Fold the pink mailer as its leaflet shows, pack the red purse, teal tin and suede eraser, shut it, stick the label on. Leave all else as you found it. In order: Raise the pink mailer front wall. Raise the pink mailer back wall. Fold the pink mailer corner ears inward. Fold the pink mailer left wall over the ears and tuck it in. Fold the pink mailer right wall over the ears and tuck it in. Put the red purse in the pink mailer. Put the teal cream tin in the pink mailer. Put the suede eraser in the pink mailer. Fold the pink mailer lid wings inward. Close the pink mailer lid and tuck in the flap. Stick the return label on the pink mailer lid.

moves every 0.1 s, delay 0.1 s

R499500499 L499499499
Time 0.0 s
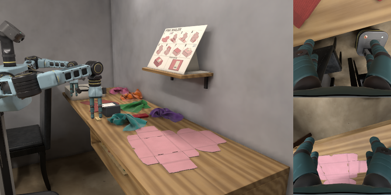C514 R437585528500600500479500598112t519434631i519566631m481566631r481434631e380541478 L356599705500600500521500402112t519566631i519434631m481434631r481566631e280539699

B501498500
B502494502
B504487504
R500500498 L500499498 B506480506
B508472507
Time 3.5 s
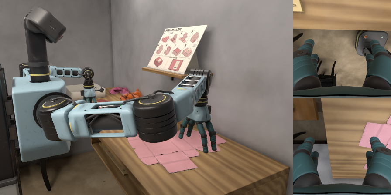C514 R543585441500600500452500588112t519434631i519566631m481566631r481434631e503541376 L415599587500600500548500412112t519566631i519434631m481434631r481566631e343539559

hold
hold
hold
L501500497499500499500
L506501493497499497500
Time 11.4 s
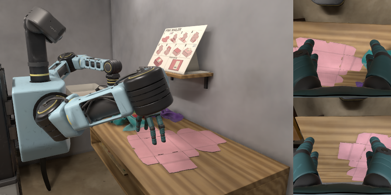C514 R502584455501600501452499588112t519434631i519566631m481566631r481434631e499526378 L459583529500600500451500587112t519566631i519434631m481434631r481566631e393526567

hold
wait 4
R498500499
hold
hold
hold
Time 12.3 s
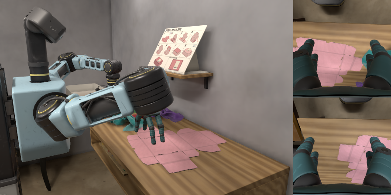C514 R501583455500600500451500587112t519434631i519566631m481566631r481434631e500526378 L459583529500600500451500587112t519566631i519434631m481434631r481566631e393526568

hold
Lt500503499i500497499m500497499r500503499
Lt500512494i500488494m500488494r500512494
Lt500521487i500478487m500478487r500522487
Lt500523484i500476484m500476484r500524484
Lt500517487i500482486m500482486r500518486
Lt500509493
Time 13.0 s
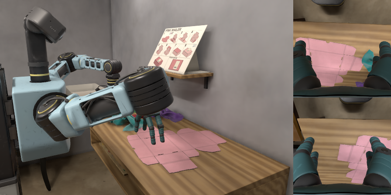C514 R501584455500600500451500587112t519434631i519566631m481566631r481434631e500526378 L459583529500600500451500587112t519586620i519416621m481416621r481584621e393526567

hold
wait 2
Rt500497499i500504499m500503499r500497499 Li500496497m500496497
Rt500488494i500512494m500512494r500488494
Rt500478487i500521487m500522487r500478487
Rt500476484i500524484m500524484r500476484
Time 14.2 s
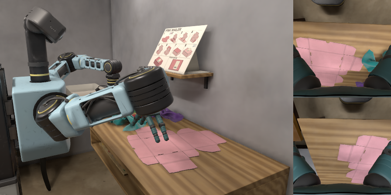C514 R501584455500600500451500587112t519406613i519594614m481592615r481408615e500526378 L459583529500600500451500587112t519595613i519405613m481405613r481591616e393526567

R505506506500490500500 L506506509499510500500r500504497
R512515513500478500500e507504515 L515513521499522500500
R519523520500468501500e510508522 L523520531499532501500
R522528523500463501500e511510525 L527524537499538501500
R524529525501461501500e511513527 L528526538499540500500
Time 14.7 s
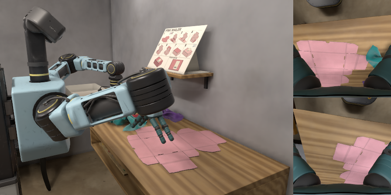C514 R503586457500600500440500580112t519405612i519594613m481595613r481405613e501527381 L462586532500600499463501593112t519595613i519405613m481405613r481594613e395528568

R523529524501460500500e510514527 L528526538499540500500
R523529524501459500500e509515527 L528525538499540499500
R523529524501459500500 L528525538499540499500
R524529524501460500500 L528525538500540499500
R524529524501460500500 L528526538500540500500
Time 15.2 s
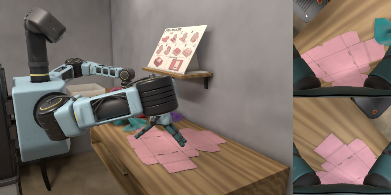C514 R513599467498600499406498534112t519405612i519594613m481595613r481405613e505532392 L475597549498600497521503598112t519595613i519405613m481405613r481595613e402534568

R524530524501461500500 L528526538500541500500e529514492
R523530523502462500500 L529525538500541500500
R523533521502467500500 L529526537500540499500
R522536518501474499500 L528527536499537499500
R521539513501484499500e500522526 L527531531500531499500
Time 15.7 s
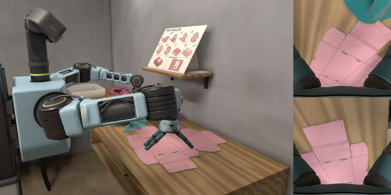C514 R523611477497600499402496482112t519405613i519594613m481595613r481405613e507541404 L486607564496600497569505572112t519595613i519405613m481405613r481595613e412540565

R519540509e499521523 L525534525500523499500
R514531505501497499500 L523537517501514499500
R508519502 L520536510
L514528505
L508516502501501499500
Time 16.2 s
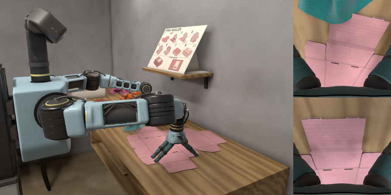C514 R530624481497600499405497468112t519405613i519594613m481595613r481405613e507548411 L496620574495600497587506548112t519595613i519405613m481405613r481595613e425550558

hold
R499499500
hold
hold
hold
hold
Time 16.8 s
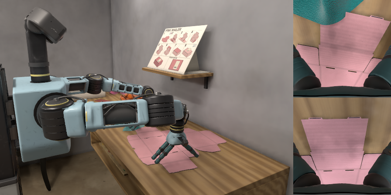C514 R530625481498600499405498468112t519405613i519594613m481595613r481405613e507548412 L499624575495600498588505548112t519595613i519405613m481405613r481595613e428553555

hold
L498499498
hold
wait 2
R499509499 L499508499
R500517499 L500517498
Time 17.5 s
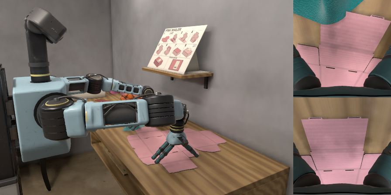C514 R530625481498600499405498468112t519405613i519594613m481595613r481405613e507548412 L498625574496600498588505548112t519595613i519405613m481405613r481595613e428553555

R500521498 L500520498
R500517499 L499517499
R499510499 L499510499
hold
hold
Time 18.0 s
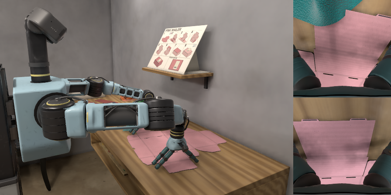C514 R530631481497600499405497468112t519405613i519594613m481595613r481405613e507551413 L499631574495600498588505548112t519595613i519405613m481405613r481595613e429557554

hold
hold
R497501500 L496501497e501498500
R495502501 L494503493
R492502498 L493503487
R492502493500499500500 L491502481
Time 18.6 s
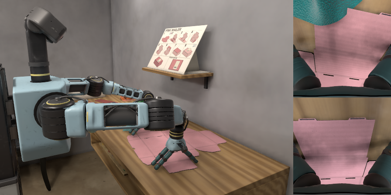C514 R530632481498600499405498468112t519405612i519594613m481595613r481405613e507552413 L498632573496600498588505548112t519595612i519405613m481405613r481595612e429556554

R492501484 L490501474500499500500r500499501
R492501475500498500500 L487500468500498501500
R489500469500497501500r500501501 L480500462499497501500t500498502r500497502
R485500466500495501500r500502501 L472500459499496501500
R481500466499495501500t500501501 L464500458499495501500e476488517
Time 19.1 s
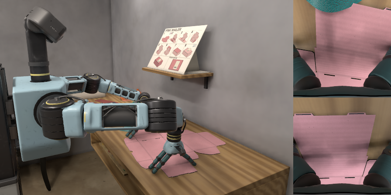C514 R526632474498600500406498466112t519405612i519594613m481595613r481405612e508550406 L494632563497600499587504550112t519596612i519405613m481405613r481595612e423553559

R478500466499494501500e501497480 L459501458499494501500e474487516
R476500467499494501500e498493470 L456501458499494502500t500498501e475488513
R475501467499493501500e497494470 L455501458498494502500t500499500
R476501469500494501500r500499498 L457501460498494502500r500501499
R478501471499494501500 L460501463498495502500t500502498r500502498
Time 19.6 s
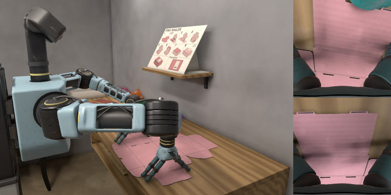C514 R519632462499600500409499459112t519406613i519594613m481595613r481408614e508548393 L480632548498600499583502556112t519592615i519405613m481405613r481592615e412548566

R481501476r500498497 L466502469498496502500t500503497
R484501480499496502500r500496496 L473502476499497503500t500504497r500503497
R488501486r500495495 L481501484t500504497
Rt500500499r500494494 L488501490499499502500r500503497
R496501496 Lt500499500
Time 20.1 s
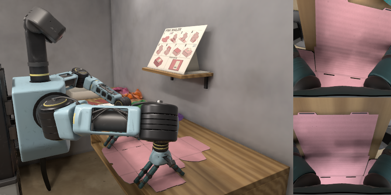C514 R512632453499600500411499454112t519406613i519594613m481595613r481408615e506547383 L468632537497600498579503561112t519596612i519405613m481405613r481594613e406547569

R498501498t500499499r500494494 Lt500499501
Lt500499501r500502498
Rt500496497r500494494
R500501499499500501500r500494494 Lt500499501
Rt500499499
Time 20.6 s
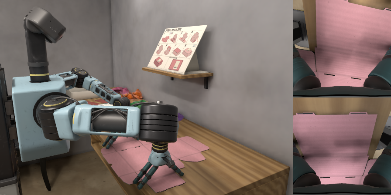C514 R511632452498600500412498453112t519405612i519594613m481595613r481406613e505547382 L466632535497600498579504561112t519596612i519405613m481405613r481595612e405547569

Lt500498501
R499500500t500501501r500501501 B499500500
Rr500503503 Lt500498501 B498500500
Rr500504504 Lr500500499 B496499500
Rt500502502 Lt500502498r500499500 B495498500
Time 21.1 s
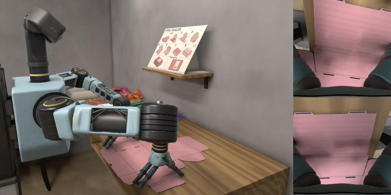C514 R511632452498600499412498453112t519404611i519594613m481595613r481404611e505547382 L466632535497600498579503561112t519592615i519405613m481405613r481595612e405547569

B493498500
Lt500503497r500503498 B492498500
Rt500502502 Lt500503497 B491498500
Rr500502502 Lt500504497r500503498 B490497500
B490497500
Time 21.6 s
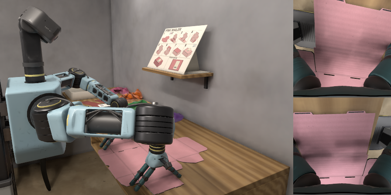C514 R508632449498600499412498453112t519405612i519594613m481595613r481405612e503547380 L463632532497600498579503561112t519593614i519405613m481405613r481595612e402547566

Rt500502501 Lt500502498r500499501 B490497500
Rr500502502 Lr500498502 B490498500
Rt500502501r500502502 Lt500499501r500497502 B490498500
B491498500
Rt500499498 Lt500498501r500497502 B492498500
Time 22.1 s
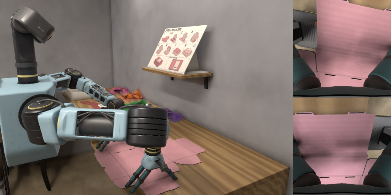C514 R504632445499600499412498453112t519408615i519594613m481595613r481406613e498547376 L459632528497600498579504561112t519596611i519405613m481405613r481595612e398547562

Rt500498498 B493498500
Rt500496497 Lt500499501 B494498500
Rt500495496r500500499 B495499500
Rt500497497 Lt500503497r500502498
Lt500501499
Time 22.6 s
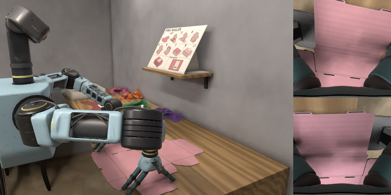C514 R501632443498600499412498453112t518405612i519594613m481595613r481406613e496547373 L457632526497600498579503561112t519594613i519405613m481405613r481592615e395547560

Rr500499499 Lr500503498 B499499500
Rt500499499 Lr500503498 B498499501
Rr500498498
hold
Rr500498499
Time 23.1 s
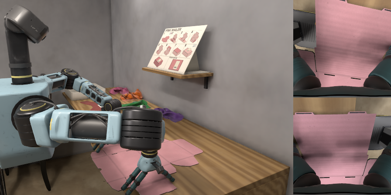C514 R501632443498600499412498453112t518406613i519594613m481595613r481406613e495547373 L456632526497600498579504561112t519595612i519405613m481405613r481596611e395547559

Lr500499501
Rr500499499 Lr500498501
hold
Rr500501500 Lr500498501
hold
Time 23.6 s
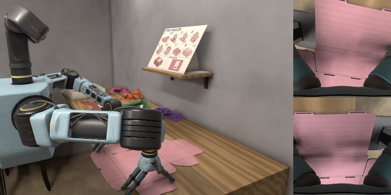C514 R501632443498600499412498453112t518405613i519594613m481595613r481404611e495547373 L456632526497600498579504561112t519595612i519405613m481405613r481594613e395547559

Rr500501501
Lr500501498
Rt501499499
Lr500502497
hold
Rr500501501 Lr500504496
R501498499500500500500r500502501 L501499500500500500500
R505495497 L504497499499500501500r500505495
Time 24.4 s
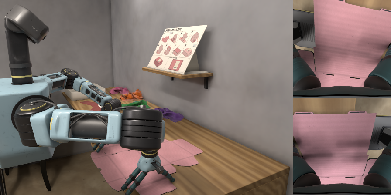C514 R501632443498600499412498453112t519405612i519594613m481595613r481405612e495547373 L456632526498600498579503561112t519594613i519405613m481405613r481592615e394547559

R508489495 L506490501
R509479493t499500500 L504479503r500505495
R507474493r500497497 L501473505
R503478495 L498478504r500503498
Lr500502499
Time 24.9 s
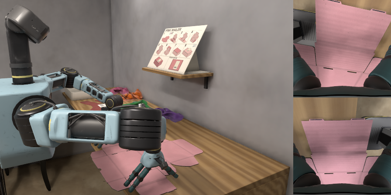C514 R504626441498600499412498453112t519405612i519594613m481595613r481410616e494545370 L458626527497600497579504561112t519594613i519405613m481405613r481593614e394546559

Rr500496497
hold
hold
L499499499
R491498502500500499500t500511508i500489507m500489507r500511507 L502499496500495500500t500489507i500511507m500511507r500489507
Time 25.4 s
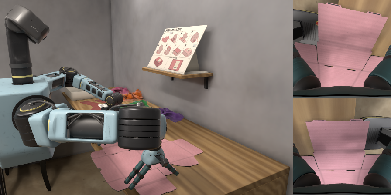C514 R504624441498600499412498453112t518405612i519594613m481595613r481405613e494545369 L457624527497600497579505561112t519594613i519405613m481405613r481595613e393545560

R471495509502500497500t500514509i500487508m500486509r500514509 L512498488501483500500t500487509i500514509m500514509r500486509
R451491515503500494500t500513508 L521497479501470500500t500487508e528497489
R436489520504500492500t500512507i500489506m500489506r500512507 L528496473501461500500t500488508i500512508m500512508r500489507
R430488521505500491500t500512508i500489508m500489507r500512508e506489524 L530495471501458500500t500489507i500512508m500512508r500489507
R428488521505499491500t500511507i500488507m500488507r500512508e507489535 L531496470501457499500t500487508i500512508m500512508r500489507
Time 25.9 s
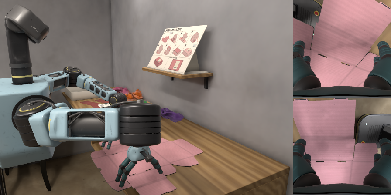C514 R490622445505600502412505453112t518423624i519580623m481579623r481421623e495543371 L464623521497600497556504582112t519577625i519421623m481421623r481579623e399544557

R430491521506499491500t500511506i500488507m500488507r500512507e507490543 L531496470502456499500t500487505i500514506m500514506r500487507
R438499519506499491500t500512503i500487505m500489505r500513504 L531496470502456499500t500488503i500514504m500514504r500487505
R450510516506500490500t500511502i500489503m500490503r500513502 L531495470502456499500t500489501i500512502m500512502r500488503
R463523513507500489500t500513500i500489501m500489501r500512500 L531495470501456499500t500488500i500514501m500514501r500488501
R473532511507500489500t500512500i500488500m500487500r500512500 L531496470501457499500t500489500i500512500m500512500r500488500e531499473
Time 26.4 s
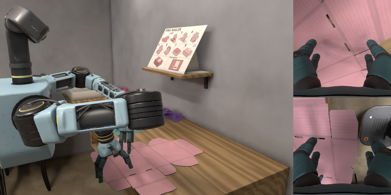C514 R466621453519598509414521454105t518441631i519562631m481563631r481440631e497540388 L476622510498600499500501600101t519558631i519440631m481440631r481561631e413544549

R480535510507500489500t500511500i500488500m500488500r500512500 L529499472501459499500t500491500i500511500m500511500r500489500
R486531509507499490500t500512500i500489500m500488500r500512500 L524505476501466499500t500496500i500504500m500504500r500490500
R493520507506499491500t500512500i500488500m500488500r500512500 L515516484501477499500t500497500i500505500m500505500r500496500
R500509506505499493500t500511500i500489500m500488500r500512500 L508523491t500501500i500501500m500501500r500501500
R504502505503500495500t500506500i500489500m500488500r500512500 L502525496500495499500t500496500i500507500m500507500r500495500
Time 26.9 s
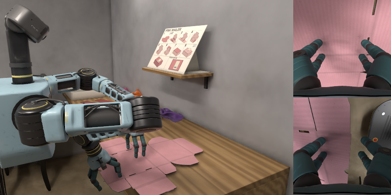C514 R461632457532593517418537456070t518459631i519545631m481545631r481457631e497549404 L486624501499600500455500589079t519547631i519452631m481452631r481548631e424545539

R506500504502500496500t500505500i500490500m500490500r500505500 L500521498500498499500t500490500i500515500m500515500r500485500
R508501505502500497500t500505500i500495500m500495500r500505500 Lt500484499i500523499m500523499r500476499
R510501505502500497500t500501500i500499500m500499500r500501500 Lt500499500i500499500m500499500r500499500
R511501506502500497500t500506500i500491499m500490499r500510499 L499513502t500504500i500495500m500493500
R511498506502500497500t500513498i500480496m500480496r500520496 Lt500508500i500492500m500489500r500507500
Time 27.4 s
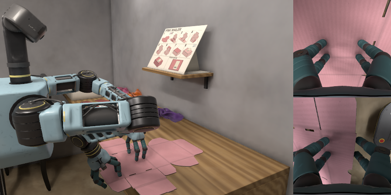C514 R463632459539590521421544458054t519466631i519535631m481535631r481465631e496549406 L487627499501600500452500588064t519540631i519460631m481463631r481541631e426548538

R509490505501500497500t500515497i500477495m500477495r500523495 Lt500509500i500491500m500488500r500508500
R508481504t500509498i500487497m500486497r500515497 Lt500508500i500490500m500489499r500509500
R508471504t500505500i500496500m500495500r500508499 Lt500506500i500489500r500510500
R510464505t500494503i500510503m500510503r500491503 Lt500504500i500488500m500498500r500511500
R515461508500500500500t500488502i500518503m500518503r500484503 Li500487500m500503500r500512500
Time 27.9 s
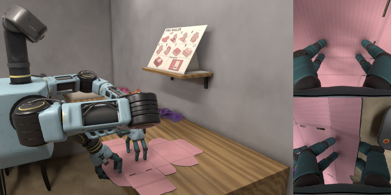C514 R466626460542588522422547458025t519479629i519519629m481519629r481483628e496546405 L487627499500600500452500588073t519549631i519459631m481450630r481540631e425548538

R516465509i500518501m500518501 Li500486500m500504501r500513500
R513476507501500499500t500494500i500513500m500514500 Lt500500501i500485500r500515500
R507487505i500507500 Lt500499501i500484500r500516500
R504495503500500500500i500502500m500502499 Lt500498500i500483499m500501500r500517500
Ri500497500m500497499 Lt500498500i500483499
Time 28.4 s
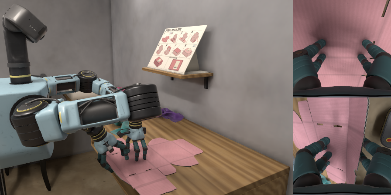C514 R470615462543587523423549459059t519467631i519542631m481543631r481468631e496539400 L487627500500600500452500588075t519549631i519458631m481453631r481549631e425548538

R501499501i500494500m500494500 Lt500498500i500498500m500506500r500493500
Ri500492500m500492500 Lt500492501i500516500m500514500r500479500
Ri500491500m500491500 Lt500485501i500530499m500523500r500469499
R501501501i500490500m500490500 L500501501t500480500i500534497m500529498r500466497
R501501501i500490499m500490499 Lt500480499m500527497r500470497
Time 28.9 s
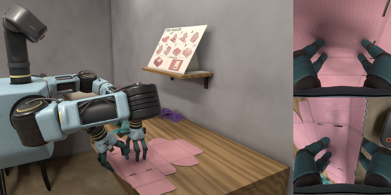C514 R470615463543588523423548459056t519467631i519539631m481539631r481467631e496539400 L487627500500600500452500588070t519545631i519459631m481461631r481541631e426548538

Ri500491499m500491499 Lt500484498m500518497r500481497
Ri500493499m500492499 Lt500490499i500506499m500507499r500493499
Ri500499500m500493500 L498501498r500499500
Ri500502500 Lt500504502i500484503m500484503r500516503
L499502499t500519502i500472503m500472503r500528503
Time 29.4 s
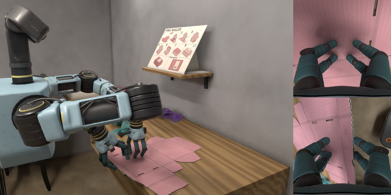C514 R471615463542588523423548458047t519467631i519530631m481532631r481467631e496539400 L487627500500600500452499588031t518529630i519482628m481482629r481518628e426548538

R498499499 L497508499t500522501r500526502
R498497500 L496513500499500499500t500522499i500478500m500480500
R506491504502500497500 L495515500t500514498i500483499m500485499
R517486509504500494500 L496514500i500486499m500486499r500506500
R527486515504500493500 Lt500496501i500489499m500489499r500507501
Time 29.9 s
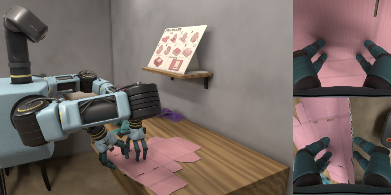C514 R471614463544587523423550459049t519467631i519532631m481533631r481467631e496538400 L487627500502600500452501588083t518554630i519456631m481454631r481541630e425548538

R533490518504500494500m500495499 Lt500492501m500498500r500509501
R536499520 Lt500492501i500491500m500504501r500510501
R536507519502500497500m500493499 Lt500492501m500506501r500511501
R532514517 Lt500492501r500512501
R526517513m500493499 Lt500492501i500495500m500505500r500513501
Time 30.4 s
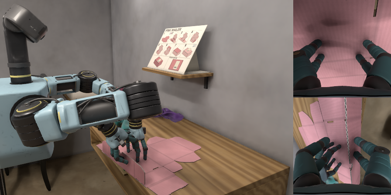C514 R483612470549583527427556461049t519467631i519532631m481534631r481467631e496537397 L487627500501600501453500588085t518551631i519450630m481450631r481541630e425548538

R517514509 Lt500491500i500497500m500506500r500514500
R507507504m500495500 Li500498500m500506500r500514500
R491495495 Lt500492501i500499501m500506500r500515500
R476485487499501500500m500497501 Li500500501r500516500
R463485480498501502500 Li500501501m500504501r500516500
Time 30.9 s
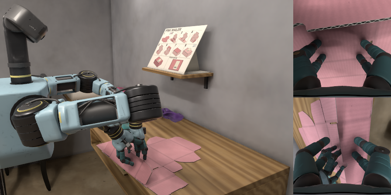C514 R486615471549583527427556461049t519467631i519532631m481530630r481467631e497539397 L487627499501600501453500588080t518546631i519449631m481454631r481543631e426548538

R457492477497500504500e498493505 Li500502501r500515500
R461501480496500506500m500499500 Li500502501r500515499
R469507484496500506500m500501500 Li500503501m500501501
R481507491m500503500 Lt501495501i500504501
R490505495m500504500 Lr500494500
